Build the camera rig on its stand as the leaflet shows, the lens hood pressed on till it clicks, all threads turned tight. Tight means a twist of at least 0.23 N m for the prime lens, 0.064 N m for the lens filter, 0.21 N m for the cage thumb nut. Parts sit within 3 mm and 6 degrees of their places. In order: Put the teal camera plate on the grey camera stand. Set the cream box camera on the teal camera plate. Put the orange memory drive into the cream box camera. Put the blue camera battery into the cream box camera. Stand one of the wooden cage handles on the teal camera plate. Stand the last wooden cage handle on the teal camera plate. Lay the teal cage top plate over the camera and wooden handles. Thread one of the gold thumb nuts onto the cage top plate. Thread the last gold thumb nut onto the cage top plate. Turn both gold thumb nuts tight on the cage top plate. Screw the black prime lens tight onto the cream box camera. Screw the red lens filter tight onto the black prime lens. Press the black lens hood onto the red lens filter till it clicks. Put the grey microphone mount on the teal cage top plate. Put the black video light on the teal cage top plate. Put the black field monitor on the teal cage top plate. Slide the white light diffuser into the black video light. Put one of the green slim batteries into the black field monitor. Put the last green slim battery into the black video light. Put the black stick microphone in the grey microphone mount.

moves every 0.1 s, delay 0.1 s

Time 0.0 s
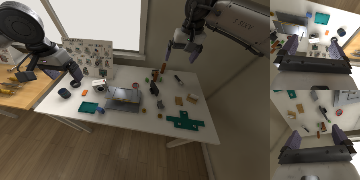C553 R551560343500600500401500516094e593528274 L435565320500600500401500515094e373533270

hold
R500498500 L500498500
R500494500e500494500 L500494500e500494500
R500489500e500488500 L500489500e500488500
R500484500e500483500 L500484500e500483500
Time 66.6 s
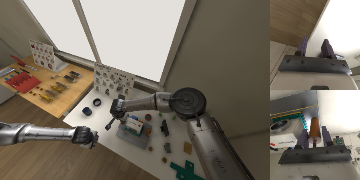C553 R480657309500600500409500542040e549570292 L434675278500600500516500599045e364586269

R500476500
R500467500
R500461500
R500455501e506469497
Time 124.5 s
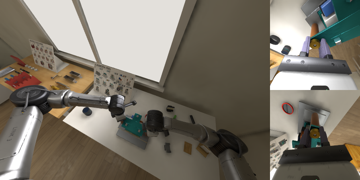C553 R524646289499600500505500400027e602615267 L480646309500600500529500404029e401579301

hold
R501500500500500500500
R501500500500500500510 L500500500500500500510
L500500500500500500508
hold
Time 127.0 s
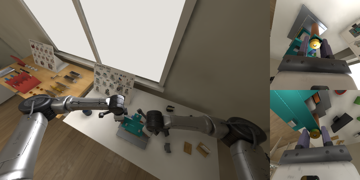C553 R525647289500600500567500574037e605596274 L480646309500600500486500599037e399591298

hold
R500500501500501500495 L500500500500500500495
R500500500500501500495 L501500499500500500495
R500500500500500500495 L500500500500500500495
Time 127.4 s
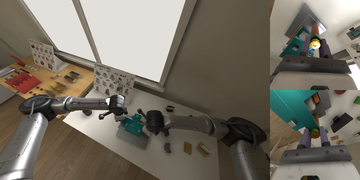C553 R524646289500600500567500574027e605596274 L480646309500600500482500598030e399592298

hold
R500500500500505500495 L500500500500506500495
R500500500500524500495 L500500500500527500504e501493502
R500500500500542500504 L500500500500548500500
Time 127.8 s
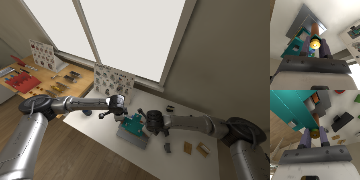C553 R524646289500600500573500569027e605596274 L480646309500600500491500600029e399591298

R500500500500550500500 L500500500500557500500
R500500500500551500500e500511496 L500500500500558500500
R500500500500551500500 L500500500500559500500
R500500500500552500500 L500500500500559500500e502489503
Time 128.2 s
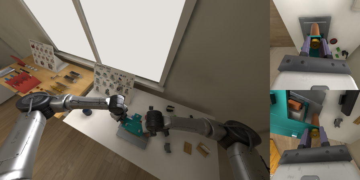C553 R524647289500600500600500501027e605601272 L480647309500600500569500572029e400588299

R500500500500552500500 L500500500500558500500
R500500500500552500500 L500500500500558500500
R500501500500552500500 L500500500500558500500
R500501500500548500504 L500500500500559500500e503489503
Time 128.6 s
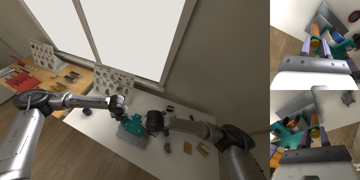C553 R524646289500600500572500431029e604607270 L480647309500600500600500493029e400584300

R500501500500529500500 L500500500500559500500
L500500500500553500500
R500500500500501500504 L501500500500532499504
Re501496501
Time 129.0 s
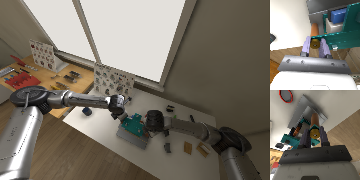C553 R525646289500600500544500410028e603611269 L480646309500600500565500424028e401580301

hold
hold
hold
hold
R500500500500509500500 L500500500500510500500
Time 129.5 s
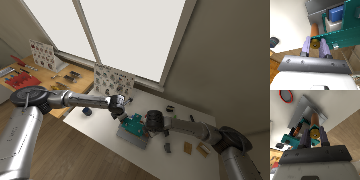C553 R525646289500600500543500410027e603610269 L480647309500600500562500421028e401580301

R500500500500517500500 L500500500500518500500
R500500500500512500500 L500500500500514500504
hold
R500500500500502500500
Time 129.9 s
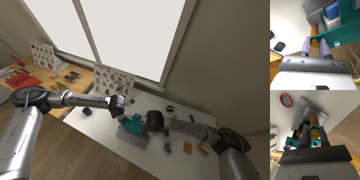C553 R524646289500600500529500404027e603612268 L480647309500600500548500412029e401579301

hold
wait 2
R500500500500511500500
R500500500500518500500
R500501500500514500500
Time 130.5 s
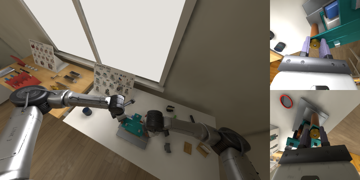C553 R524646289500600500523500403028e603613268 L480647309500600500547500412029e401579301

hold
R500501500500501500504
hold
hold
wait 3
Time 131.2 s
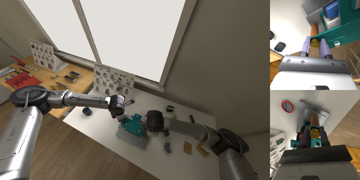C553 R524646289500600500512500401028e602614268 L480647309500600500547500412029e401579301

R500501500500501500510 L500500500500501500510
R500501500500501500508 L500500500500501500508
R500500500
hold
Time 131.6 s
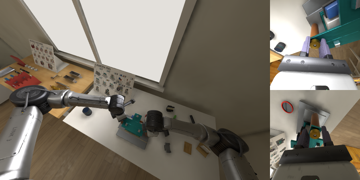C553 R524647289500600500511500401038e602614267 L480647309500600500547500412029e401579301

hold
hold
R500492500 L500493500
R500480501 L499481500500499500500
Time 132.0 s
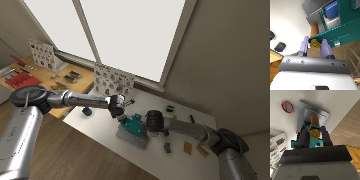C553 R524646289500600500511500401036e602614267 L480646309500600500547500412037e401579301

R501473504 L494474502500497500500
R502474508e501481510 L486476505500494500500
R503482514e502480509 L475484509500487500540
R504493520e501487506 L463494512500478500540
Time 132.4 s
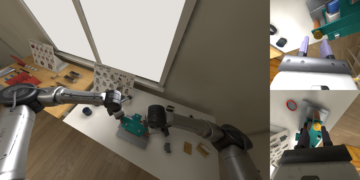C553 R525636291500600500511500401036e602608271 L475636311500600500553500415037e397574300

R505507528e500496502 L453504515500469500540
R506521535e498503500 L447512517500463500540
R508531539e495506500 L445518518500461500540
R508537540500501500500 L445521518500460500532
